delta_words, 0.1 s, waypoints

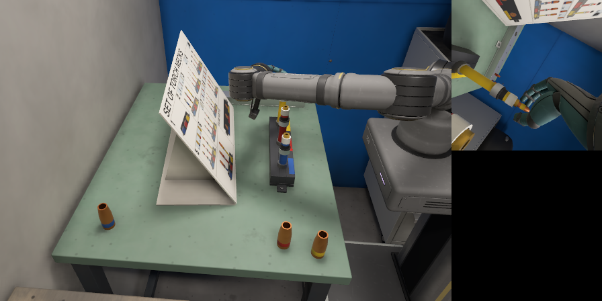R 157 440 823, 87 34 36, -38 -1 93, 23, tips 13 21 104, 20 56 105, 5 55 105. Base. Camera 627, 0 64 77, 100 0 0

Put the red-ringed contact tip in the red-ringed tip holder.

R up 35 ccw 1 open 1t500501500i500500499m500501501 B500500500
